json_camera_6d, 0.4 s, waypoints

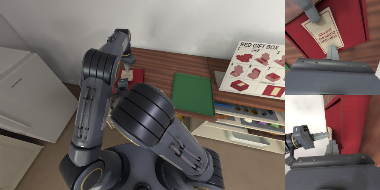R -101 -86 685, 0 -57 82, 0 82 57, 0. L -99 -164 747, 0 57 82, -86 -42 29, 0. Base. Head 0 55. Camera 1408, 0 -57 -82
{"right": {"position": [-0.101, -0.086, 0.685], "rotation": [1.000, 0.002, 0.002, -0.002, 0.818, 0.575], "gripper": 0.000}, "left": {"position": [-0.099, -0.164, 0.747], "rotation": [-0.506, 0.708, -0.493, -0.863, -0.416, 0.288], "gripper": 0.000}, "base": [0.000, 0.000, 0.000], "head": [0.002, 0.960]}

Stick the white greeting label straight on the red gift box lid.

{"right": {"position": [-0.101, -0.087, 0.683], "rotation": [1.000, 0.001, 0.003, -0.002, 0.819, 0.574], "gripper": 0.012}, "left": {"position": [-0.100, -0.163, 0.749], "rotation": [-0.506, 0.708, -0.493, -0.862, -0.415, 0.290], "gripper": 0.000}, "base": [0.000, 0.000, 0.000], "head": [0.002, 0.959]}
